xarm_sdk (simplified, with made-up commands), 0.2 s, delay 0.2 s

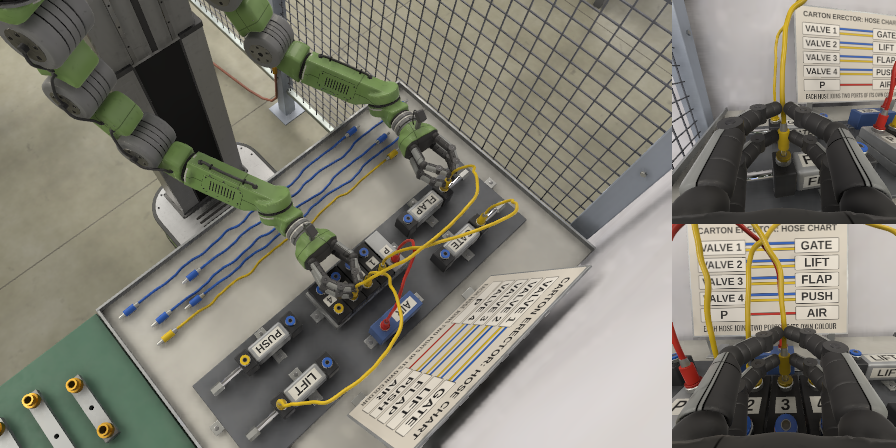R 676 -40 114, 100 0 4, 0 -100 0, 0, tips 18 -7 147, 18 8 147, -18 12 147, -18 -12 146. L 628 296 113, 98 -17 3, -17 -99 0, 1, tips 19 6 147, 18 -10 148, -18 -12 146, -18 12 146. Base. Camera 881 -294 1159, -29 28 -91, 67 74 1
right.set_servo_cartesian([675.7, -39.9, 114.3, 4.3, -87.7, 175.5])
right.set_gripper_position(0)
right.move_thumb(18.2, -7.5, 147.4)
right.move_index(18.4, 7.6, 147.5)
right.move_middle(-18.4, 12.4, 146.7)
right.move_ring(-18.4, -12.1, 146.1)
left.set_servo_cartesian([628.2, 296.1, 113.2, -4.1, -88.1, 174.1])
left.set_gripper_position(4)
left.move_thumb(18.8, 6.5, 147.3)
left.move_index(18.4, -10.1, 147.8)
left.move_middle(-18.4, -12.1, 146.4)
left.move_ring(-18.4, 12.4, 146.3)
base.move(0.0, 0.0, 0.0)

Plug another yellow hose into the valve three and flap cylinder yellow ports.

right.set_servo_cartesian([675.3, -39.5, 102.1, 4.7, -88.6, 175.1])
right.move_thumb(18.2, 21.6, 129.9)
right.move_index(18.4, -31.0, 120.5)
right.move_middle(-18.4, -25.1, 123.1)
right.move_ring(-18.4, 24.0, 123.6)
left.set_servo_cartesian([627.6, 295.5, 100.9, -5.6, -88.8, 175.7])
left.set_gripper_position(0)
left.move_thumb(18.8, -21.1, 129.7)
left.move_index(18.4, 28.9, 120.8)
left.move_middle(-18.4, 24.4, 123.4)
left.move_ring(-18.4, -24.2, 123.3)
base.move(0.1, 0.0, 0.0)
